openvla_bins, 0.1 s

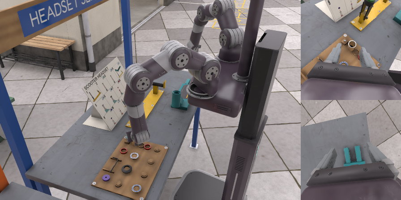R 314 -235 1947, 17 52 84, 93 19 -31, 94. L -79 178 1358, -18 14 97, 97 -14 20, 58. Base. Camera 1008, -1 -83 -55

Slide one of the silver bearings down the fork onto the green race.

128 128 128 128 128 128 255 127 141 123 130 127 128 156 128 128 128
